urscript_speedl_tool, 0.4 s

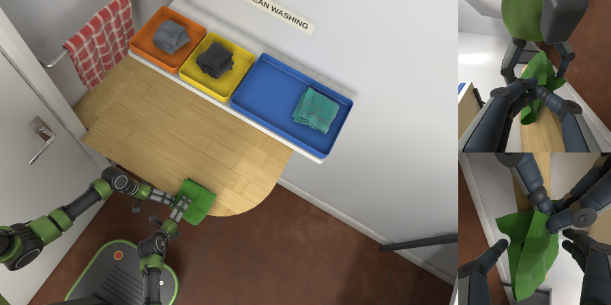R -30 1287 266, 49 23 84, 11 -97 20, 87, tips 0 -52 146, 12 52 147, -12 52 147. L -85 1259 276, 93 27 -24, -27 96 7, 0, tips 0 5 145, 12 -4 147, -12 0 147. Base. Camera 1284, 11 93 36, 99 -11 0

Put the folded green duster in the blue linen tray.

speedl(in_tool([-0.001, 0.009, -0.005, 0.00, 0.00, 0.00]), a=5) # right
rq_move(100) # right
set_thumb([0.000, 0.012, 0.000]) # right
set_index([0.000, -0.013, 0.000]) # right
set_middle([0.000, -0.013, 0.000]) # right
speedl(in_tool([0.000, 0.000, 0.000, 0.00, 0.00, 0.00]), a=5) # left
rq_move(255) # left
set_thumb([0.000, 0.000, 0.000]) # left
set_index([0.000, 0.000, 0.000]) # left
set_middle([0.000, 0.000, 0.000]) # left
set_base([0.000, 0.000, 0.000])
